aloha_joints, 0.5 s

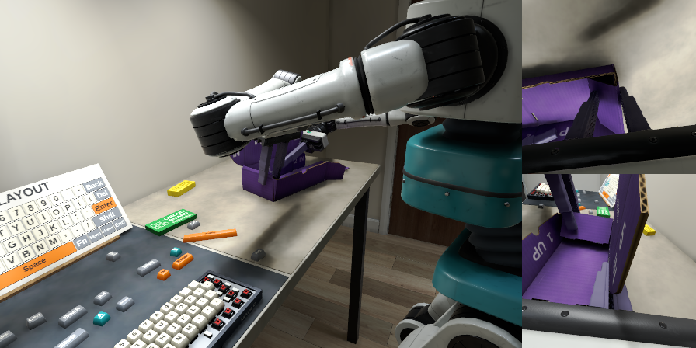R joints 55 27 -57 52 -54 67 -90, 585 -55 45, 5 92 -38, 100 -5 1, 3. L joints 71 29 -76 104 -119 94 -113, 493 97 59, 27 1 -96, 5 100 2, 38. Torso joints 329. Base. Camera -109 683 367, 69 -64 -33, -69 -72 -4
[1.245, 0.502, -1.320, 1.821, -2.085, 1.644, -1.965, 0.29, 0.958, 0.473, -1.003, 0.903, -0.944, 1.175, -1.575, 0.02, 0.329, 0.000, 0.000, 0.000]

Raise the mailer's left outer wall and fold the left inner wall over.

[1.245, 0.472, -1.383, 1.781, -2.128, 1.678, -1.973, 0.20, 0.970, 0.475, -1.024, 0.921, -0.972, 1.152, -1.543, 0.00, 0.328, 0.000, 0.000, 0.000]
